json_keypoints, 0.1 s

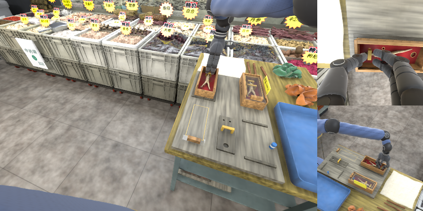R 930 206 84, -5 -1 -100, -97 -22 5, 15, tips 0 -19 177, 15 18 178, -15 18 178. Base. Camera 127 44 521, 60 40 -69, 55 -84 0
{"arm": {"points": [936.3, 206.9, 204.2, 947.4, 210.1, 83.5, 913.4, 202.5, 85.2], "thumb": [0.0, -19.4, 177.1], "index": [15.2, 18.0, 178.2], "middle": [-15.2, 17.9, 178.1]}, "base": [0.0, 0.0, 0.000]}

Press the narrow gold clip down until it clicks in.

{"arm": {"points": [937.8, 212.7, 206.6, 946.7, 214.7, 85.7, 912.7, 207.1, 88.1], "thumb": [0.0, -18.7, 177.1], "index": [15.2, 17.5, 178.1], "middle": [-15.2, 17.7, 178.0]}, "base": [0.0, -0.2, -0.001]}
